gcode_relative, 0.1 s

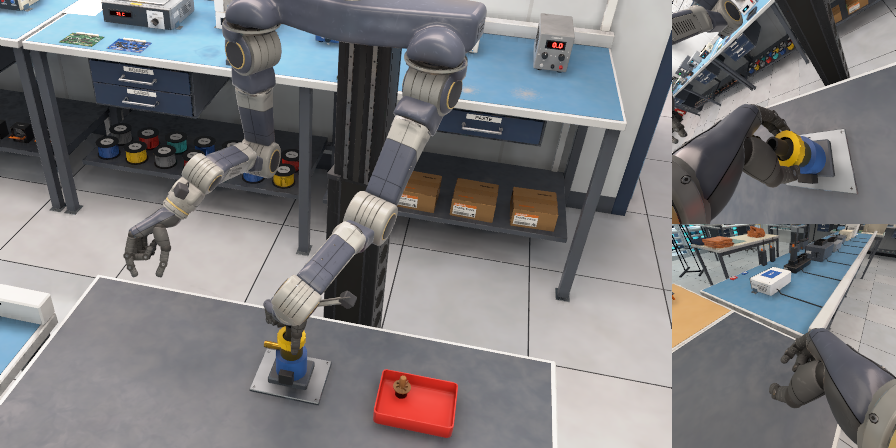R 503 -247 190, 52 24 -82, 42 -91 0, 22, tips 15 21 124, 16 72 125, 6 43 74, -10 40 66, -21 39 60. L 485 84 124, 1 -2 -100, 82 58 0, 50, tips 15 -13 124, 24 -78 126, 6 -78 125, -10 -43 56, -22 -42 51. Base. Camera 1399 536 1167, -75 -30 -60, -40 92 4

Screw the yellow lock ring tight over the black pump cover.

T1 G91 G1 X0.0 Y0.0 Z0.0 A0.0 B0.0 C0.0 S21.8
T2 G91 G1 X0.1 Y-0.3 Z-0.6 A-0.1 B0.1 C-3.8 S34.6
T2 M100 (thumb) 1.5 0.0 0.3
